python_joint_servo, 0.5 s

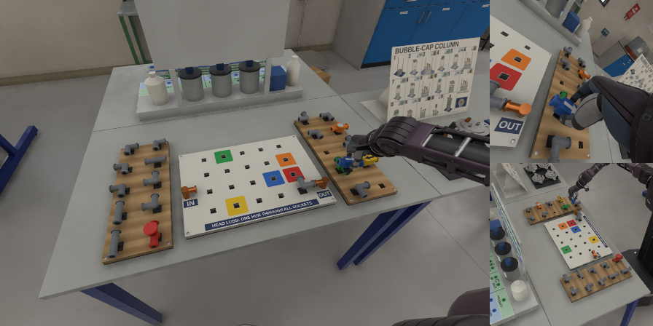R joints 95 84 -111 104 55 -49 56, 472 -428 103, 0 0 -100, 94 -34 0, 11, tips 13 22 105, 13 54 106, 6 37 58, -8 34 51, -18 34 46. Torso joints 646. Base. Head -15 47. Camera 127 -24 569, 66 -17 -74, -25 -97 0
arm.servo_j([1.663, 1.459, -1.944, 1.814, 0.961, -0.856, 0.975])
arm.gripper.move(0.011)
arm.move_thumb(0.013, 0.022, 0.105)
arm.move_index(0.013, 0.054, 0.106)
arm.move_middle(0.006, 0.037, 0.058)
arm.move_ring(-0.008, 0.034, 0.051)
arm.move_little(-0.018, 0.034, 0.046)
torso.move(0.646)
base.move(0.000, 0.000, 0.000)
head.move(-0.257, 0.826)

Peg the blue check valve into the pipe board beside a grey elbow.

arm.servo_j([1.648, 1.399, -1.930, 1.780, 1.195, -0.703, 0.536])
arm.gripper.move(0.000)
arm.move_thumb(0.014, 0.028, 0.104)
arm.move_index(0.014, 0.048, 0.104)
arm.move_middle(0.005, 0.037, 0.058)
arm.move_ring(-0.008, 0.035, 0.051)
